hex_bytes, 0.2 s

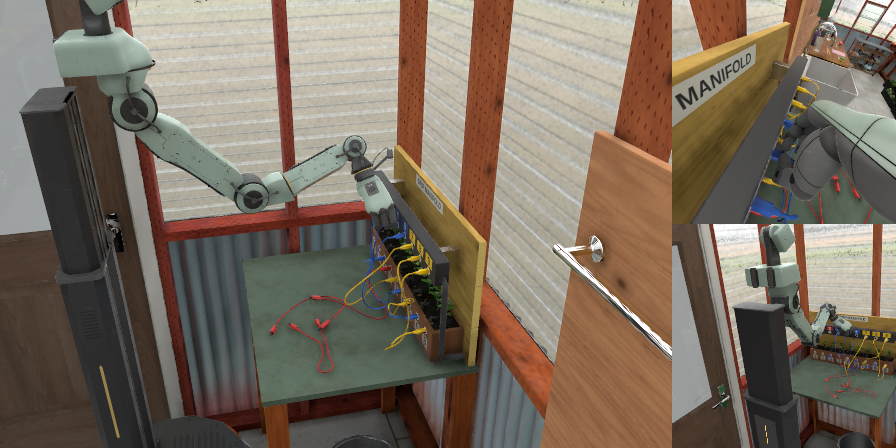R 151 851 1668, 31 94 15, 17 10 -98, 0, tips 22 43 128, 25 67 131, 8 53 86, -13 48 77. Base. Camera 1121, -1 45 89, 100 2 0

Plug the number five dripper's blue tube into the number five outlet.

8147F9801800800800FEF8008008007F87F77F2800800800800800800800800800
